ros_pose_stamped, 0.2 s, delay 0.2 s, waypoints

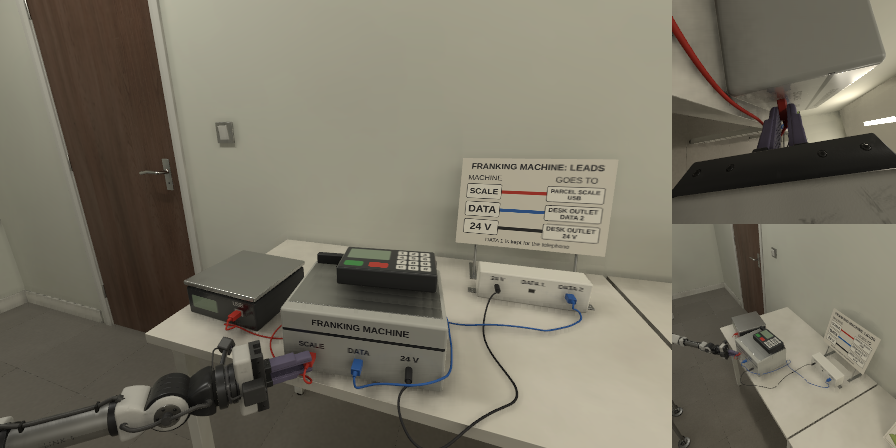R 695 -202 42, 66 -75 1, 0 2 100, 11. Base. Camera 272 -438 455, 89 35 -30, 36 -93 -2
pose: {position: {x: 0.6946, y: -0.2018, z: 0.0418}, orientation: {x: 0.656, y: 0.253, z: 0.250, w: 0.666}}
gripper: {position: 0.0107}
base: {forward: 0.0000, left: 0.0000, turn_left: 0.000}

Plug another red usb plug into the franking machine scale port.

pose: {position: {x: 0.6989, y: -0.2012, z: 0.0418}, orientation: {x: 0.660, y: 0.245, z: 0.237, w: 0.669}}
gripper: {position: 0.0000}
base: {forward: 0.0003, left: 0.0000, turn_left: 0.000}
